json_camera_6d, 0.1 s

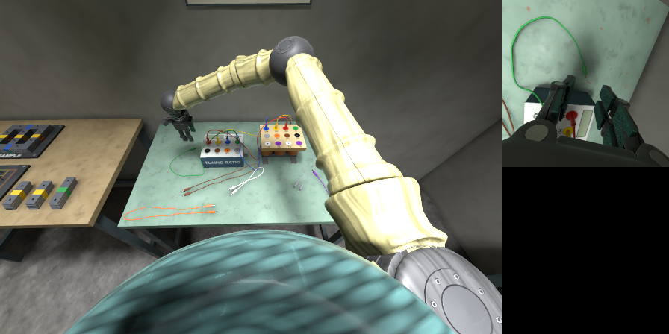R -317 -170 942, -3 36 93, 4 -93 37, 45. Base. Head -16 53. Camera 809, 0 -60 -80
{"arm": {"position": [-0.317, -0.170, 0.942], "rotation": [-0.999, -0.045, -0.017, 0.036, -0.930, 0.366], "gripper": 0.045}, "base": [0.000, 0.000, 0.000], "head": [-0.279, 0.924]}

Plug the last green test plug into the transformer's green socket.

{"arm": {"position": [-0.348, -0.157, 0.973], "rotation": [-0.991, 0.116, -0.062, -0.131, -0.849, 0.513], "gripper": 0.045}, "base": [0.000, 0.000, 0.000], "head": [-0.278, 0.924]}
